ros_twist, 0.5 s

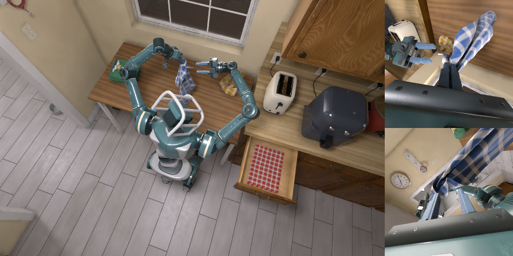R 438 7 1263, -21 96 -20, -39 -27 -88, 41. L 409 104 1306, 39 -45 -80, 20 89 -40, 3. Base. Camera -411 -260 2278, 40 14 -91, 36 -93 2

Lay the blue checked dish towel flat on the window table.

right_twist: {linear: {x: -0.014, y: 0.063, z: -0.015}, angular: {x: 0.00, y: 0.00, z: 0.00}}
right_gripper: {position: 0.041}
left_twist: {linear: {x: 0.000, y: 0.000, z: 0.000}, angular: {x: 0.00, y: 0.00, z: 0.00}}
left_gripper: {position: 0.006}
cmd_vel: {linear: {x: 0.000, y: 0.000}, angular: {z: 0.000}}
